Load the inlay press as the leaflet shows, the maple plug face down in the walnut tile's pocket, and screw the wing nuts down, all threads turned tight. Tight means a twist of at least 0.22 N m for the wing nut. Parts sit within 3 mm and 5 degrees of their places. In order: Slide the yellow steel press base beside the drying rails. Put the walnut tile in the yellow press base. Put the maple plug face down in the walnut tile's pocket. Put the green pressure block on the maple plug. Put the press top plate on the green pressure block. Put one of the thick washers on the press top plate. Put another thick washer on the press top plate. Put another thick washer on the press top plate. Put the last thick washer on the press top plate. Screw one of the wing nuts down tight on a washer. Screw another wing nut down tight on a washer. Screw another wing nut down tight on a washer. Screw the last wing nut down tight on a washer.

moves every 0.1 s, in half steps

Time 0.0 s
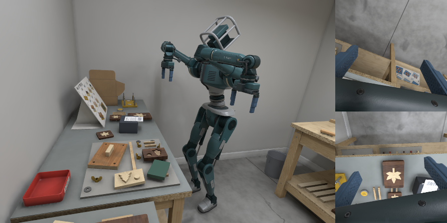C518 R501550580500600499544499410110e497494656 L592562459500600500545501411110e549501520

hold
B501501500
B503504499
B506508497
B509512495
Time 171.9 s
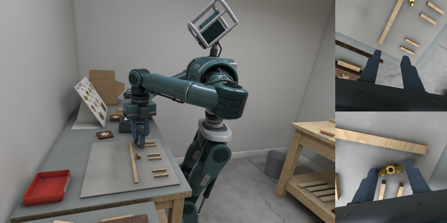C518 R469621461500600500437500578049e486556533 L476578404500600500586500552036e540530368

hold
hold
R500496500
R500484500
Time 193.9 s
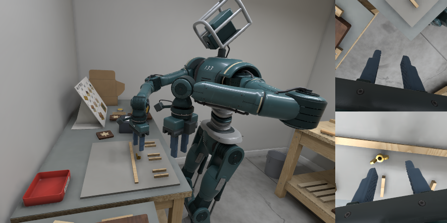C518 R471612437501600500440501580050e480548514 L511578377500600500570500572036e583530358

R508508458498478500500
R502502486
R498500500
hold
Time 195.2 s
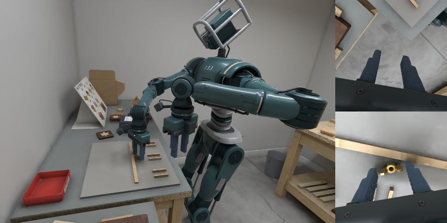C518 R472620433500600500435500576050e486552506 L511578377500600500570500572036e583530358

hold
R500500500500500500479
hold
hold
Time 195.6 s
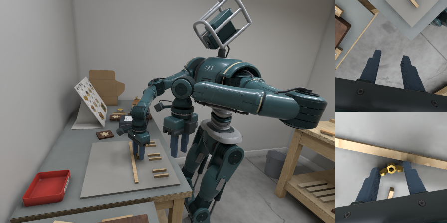C518 R472620433500600500435500576039e486552506 L511578377500600500570500572036e583530358

hold
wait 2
R500498500
R500484500
R500468500
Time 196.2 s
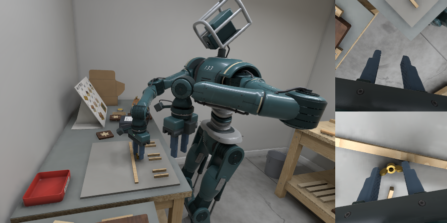C518 R472620433500600500435500576038e485551506 L511578377500600500570500572036e583530358

R500456502
R498452500
R498470500
R500490500
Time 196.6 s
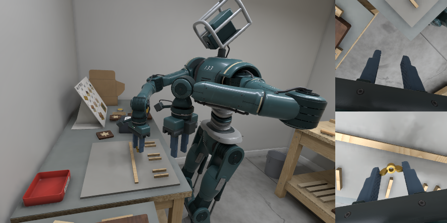C518 R472610433500600500435500576038e483547507 L511578377500600500570500572036e583530358

hold
hold
R488494532500492500500
R475488566500482500500
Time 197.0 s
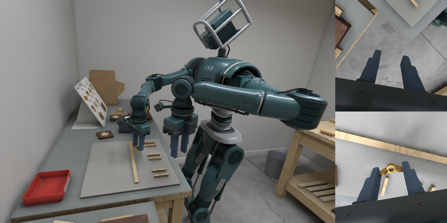C518 R470609438500600500432500573038e482547510 L511578377500600500570500572036e583530358

R463484596500476498500
R457480608500472498500
R455480614500470500500
R457480616500470500500
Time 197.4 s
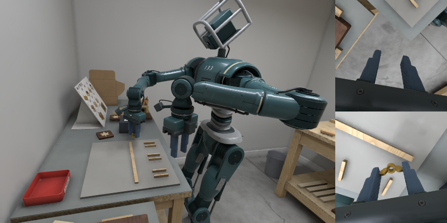C518 R462605462500600499418501557038e473544533 L511578377500600500570500572036e583530358

R455478618500468498500
R455478618502468498500
R455480618502470500500
R455480618500470500500
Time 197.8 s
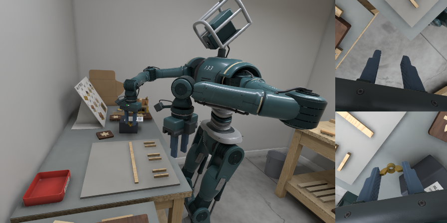C518 R452601487500600499407501537038e472540557 L511578377500600500570500572036e583530358

R459480618500470500500
R463484618500468500500
R467488620502468500500
R471490622502470500500
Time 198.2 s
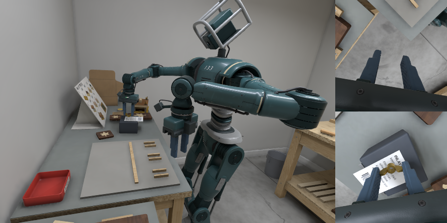C518 R444597514500600499401500514038e478537579 L511578377500600500570500572036e583530358

R479492624500470500500
R483494626500468500500
R489498626500468498500
R491500626502470498500
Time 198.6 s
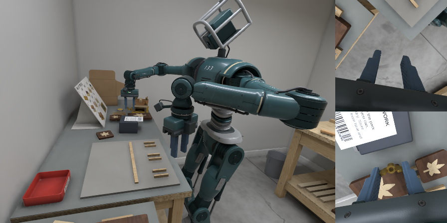C518 R441596541500600498400500490038e489535597 L511578377500600500570500572036e583530358

R493500626502470500500
R493500628500468500500
R493502628500468500500
R491502624500470500500
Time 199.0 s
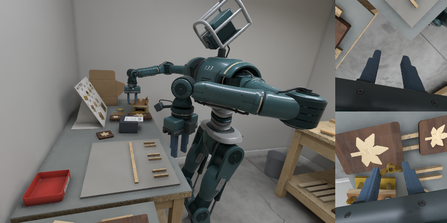C518 R440597569500600498405499468038e502533609 L511578377500600500570500572036e583530358

R493500618500470500500
R493500612502472500500
R495500596502476500500
R495500576500482500500
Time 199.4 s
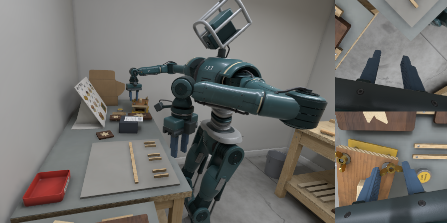C518 R439597592500600498413499450038e510532614 L511578377500600500570500572036e583530358

R496500542500490500500
R500500514
hold
hold
hold
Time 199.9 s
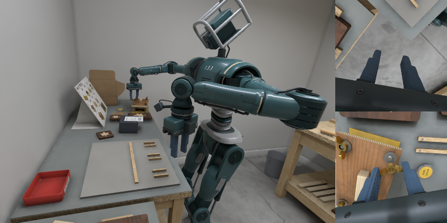C518 R439597595500600498415499448038e511532615 L511578377500600500570500572036e583530358

hold
R504504490500496502500
R508508482500492502500
R506512488
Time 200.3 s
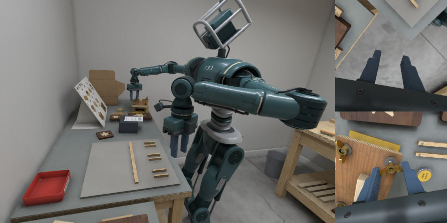C518 R440598593499600498417498445038e512532615 L511578377500600500570500572036e583530358

R502512496
R500510500500500500500
R500508500
R500508500
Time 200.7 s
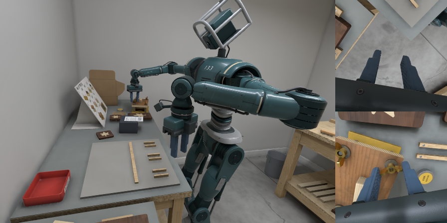C518 R440600593499600499417498445038e511533615 L511578377500600500570500572036e583530358

R500506498500508500500
R498504498502548500500
R498504498502592502500e496494500
R498504498500612502500
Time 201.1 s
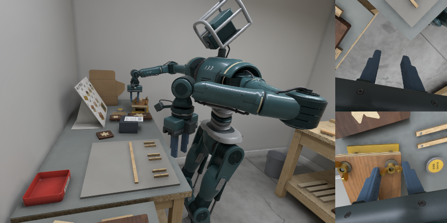C518 R440600593499600500401499487038e511532615 L511578377500600500570500572036e583530358

R498504498500616502500
R498504498500618502500
R498502498502618504500
R498502500502616504500
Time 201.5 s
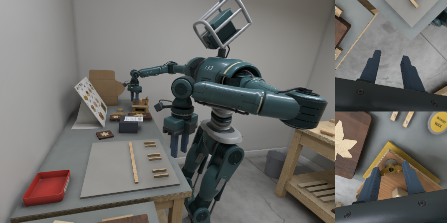C518 R440600593499600501427499568038e511532615 L511578377500600500570500572036e583530358

R498502500502608502500
R498498500502568502500
R498496498502524502500
R498494498500504502500
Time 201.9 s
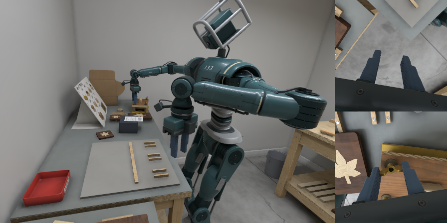C518 R440600593500600502460498592038e511533614 L511578377500600500570500572036e583530358

hold
hold
R498494498500500500510
R498494498500500500508
hold
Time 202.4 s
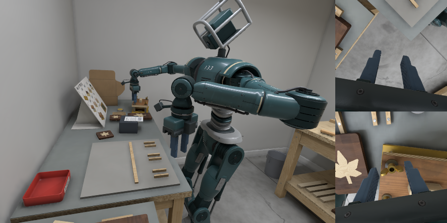C518 R439599593500600502460498592046e510533614 L511578377500600500570500572036e583530358

hold
R492504498
R478506488
R464504500
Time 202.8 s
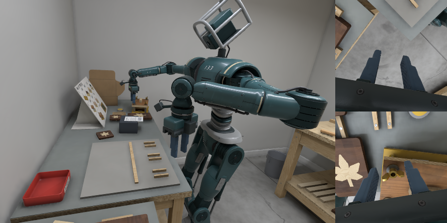C518 R436600591500600502460498592046e508533613 L511578377500600500570500572036e583530358

R456502534e472498482
R473500558
R505498564
R540498548
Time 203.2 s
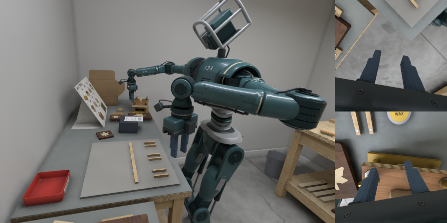C518 R433600603499600501460499592046e506533612 L511578377500600500570500572036e583530358

R562498521
R560500491
R536502460
R499504446
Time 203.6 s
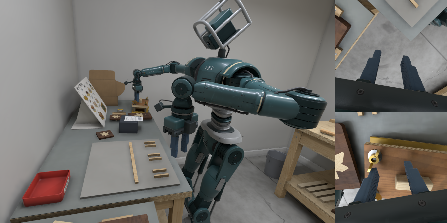C518 R443600601499600502461498592045e515531617 L511578377500600500570500572036e583530358

R463502448
R442502471
R438500505
R460500536
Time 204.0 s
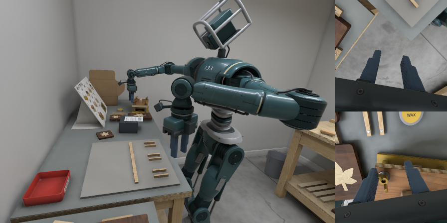C518 R432601596500600502460499592047e505533611 L511578377500600500570500572036e583530358

R497498556
R533498552
R560500531
R562502497
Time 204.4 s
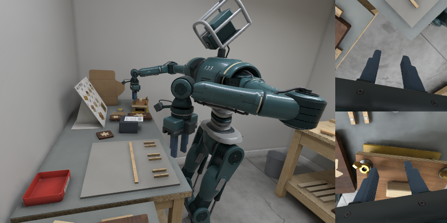C518 R440600605499600502461498592046e511532615 L511578377500600500570500572036e583530358

R544502464
R507502446
R469502446
R446502465
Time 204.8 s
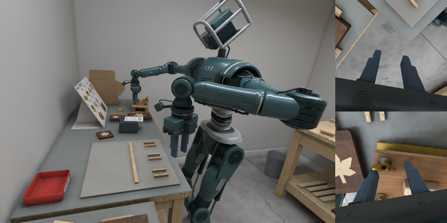C518 R439601595500600502460498592046e512533615 L511578377500600500570500572036e583530358

R436500497
R456498530
R491498554
R525498554
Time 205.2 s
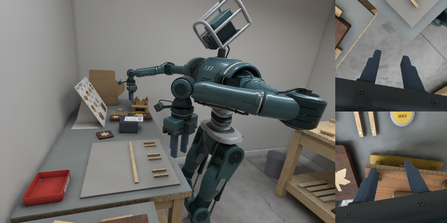C518 R432601600500600501460499592046e505534611 L511578377500600500570500572036e583530358

R556500537
R564502505
R550502471
R515502448
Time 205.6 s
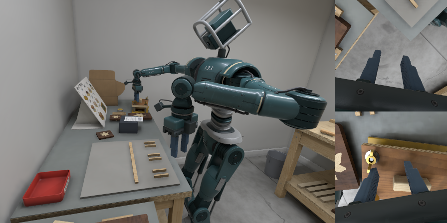C518 R442601602499600502461498592045e515532617 L511578377500600500570500572036e583530358

R477502444e468500484
R450502461
R434500493
R450500527
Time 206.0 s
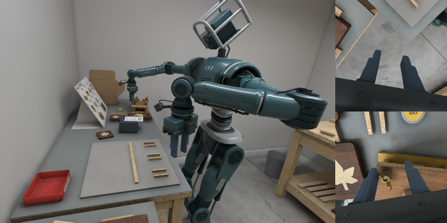C518 R433601595500600502460498592046e506533612 L511578377500600500570500572036e583530358

R483500552
R519498554
R552500541
R562500513
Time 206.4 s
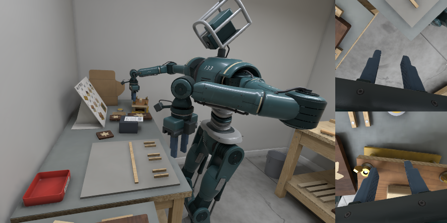C518 R438601605499600502461498592046e510533614 L511578377500600500570500572036e583530358

R556500477
R522502456
R482502454
R466502466
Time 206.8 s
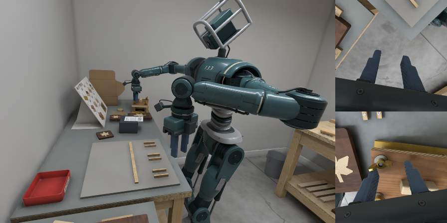C518 R440601597500600502460498592046e513532616 L511578377500600500570500572036e583530358

R478502482
hold
hold
hold
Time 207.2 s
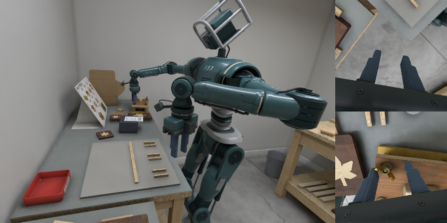C518 R438601596500600502460498592046e510533614 L511578377500600500570500572036e583530358

R506502492498494500500
R512506486496488500477
R510504490
R504502496
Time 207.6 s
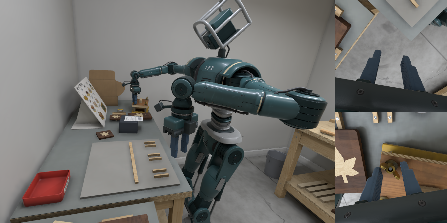C518 R440602594499600500455500589028e511533615 L511578377500600500570500572036e583530358

hold
hold
hold
R500500500500506500500
R500500500500536500500
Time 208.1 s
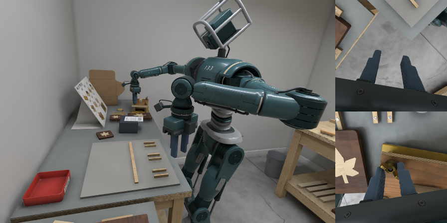C518 R440602593500600500457500590023e511533615 L511578377500600500570500572036e583530358

R500500500500568500500
R500500500500582502500
R500500500500586502500
R498500500500586502500
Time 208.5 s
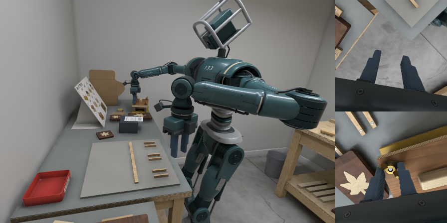C518 R440602593499600500512500599023e511533615 L511578377500600500570500572036e583530358

R498500500500586500500
R498500500500586500500
R498500500500582502500e496494500
R500500502502552502500
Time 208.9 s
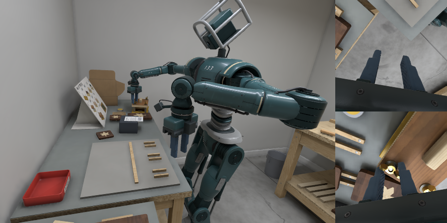C518 R440602593500600500568501573025e511533615 L511578377500600500570500572036e583530358

R500500502500520500497
R500500502500506500500
hold
hold
hold
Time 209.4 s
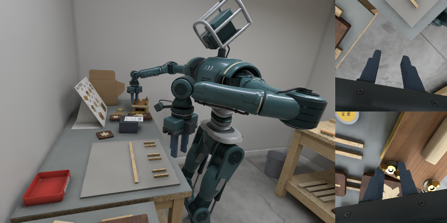C518 R440602593500600499573501568026e511533615 L511578377500600500570500572036e583530358

R500498502500494500510
R500492502500486500500
R500466502502490500500
R500434498
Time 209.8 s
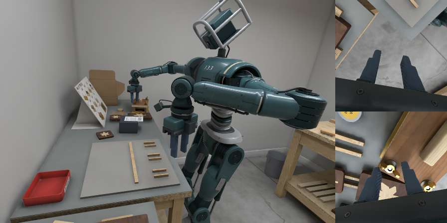C518 R440601594500600500569501573036e511532615 L511578377500600500570500572036e583530358

R498406498500500500500
R500392500500500500534
R500392500
R500402500
